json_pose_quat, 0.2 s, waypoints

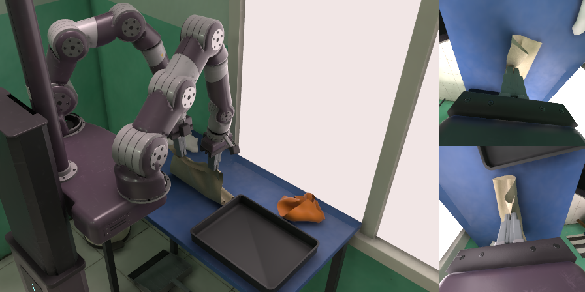R 404 -94 135, 0 13 -99, -100 0 0, 2. L 388 43 126, 0 -14 -99, 100 1 -1, 2. Base. Camera -444 -913 1041, 60 56 -58, 69 -72 1
{"right": {"position": [0.404, -0.094, 0.135], "rotation": [0.044, -0.707, 0.704, 0.047], "gripper": 0.002}, "left": {"position": [0.388, 0.043, 0.126], "rotation": [0.047, 0.703, 0.708, -0.051], "gripper": 0.002}, "base": [0.000, 0.000, 0.000]}

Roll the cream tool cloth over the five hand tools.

{"right": {"position": [0.431, -0.095, 0.125], "rotation": [0.046, -0.707, 0.704, 0.049], "gripper": 0.000}, "left": {"position": [0.431, 0.044, 0.124], "rotation": [0.050, 0.702, 0.708, -0.052], "gripper": 0.000}}
